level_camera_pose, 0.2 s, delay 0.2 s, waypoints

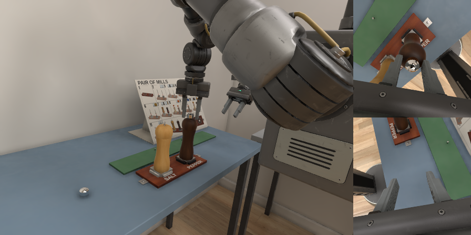R 257 230 929, -49 76 -43, -66 0 75, 52. L 67 204 742, 0 100 0, 98 0 -21, 36. Camera 392, 2 28 96, 100 -9 0
R564557482451576457434500575052 L517551436500600500598500479036

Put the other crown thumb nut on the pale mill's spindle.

R564557482451577458434500576052 L517551436501600500581500558036
